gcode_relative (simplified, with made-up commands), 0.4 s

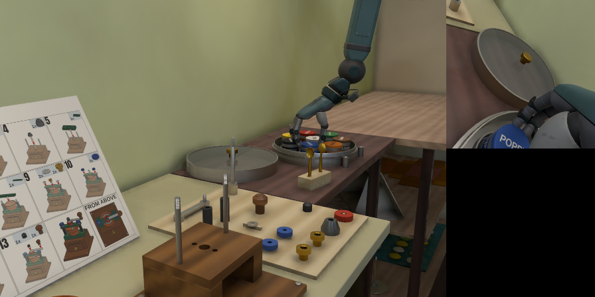R 534 224 923, 0 0 -100, 92 40 0, 44, tips 15 16 124, 24 75 125, 5 75 125. Base. Camera 160 1484 1250, 45 -86 -26, -89 -46 -1

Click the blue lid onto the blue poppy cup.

G91 G1 X-0.2 Y0.3 Z2.5 A-0.2 B0.2 C-0.1 S29.6
